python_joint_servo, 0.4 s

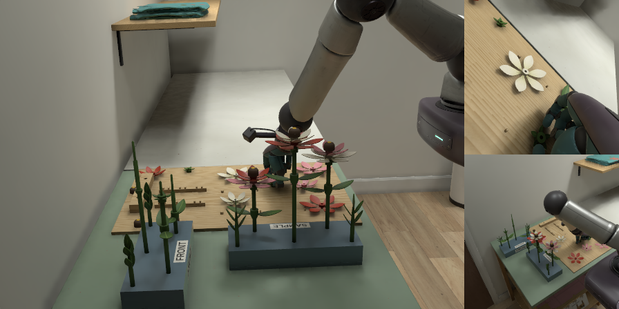R joints -30 66 -43 112 13 7 73, 471 -148 12, 0 0 -100, 24 -97 0, 14, tips 17 26 107, 17 68 107, 6 43 74, -10 41 66, -21 39 60. Torso joints 711. Base. Camera 572 1075 532, 0 -94 -33, -100 1 -4
arm.servo_j([-0.521, 1.144, -0.748, 1.956, 0.226, 0.119, 1.281])
arm.gripper.move(0.014)
arm.move_thumb(0.017, 0.026, 0.107)
arm.move_index(0.017, 0.068, 0.107)
arm.move_middle(0.006, 0.043, 0.074)
arm.move_ring(-0.010, 0.041, 0.066)
arm.move_little(-0.021, 0.039, 0.060)
torso.move(0.711)
base.move(0.000, 0.000, 0.000)

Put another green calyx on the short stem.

arm.gripper.move(0.005)
arm.move_thumb(0.017, 0.031, 0.107)
arm.move_index(0.019, 0.058, 0.108)
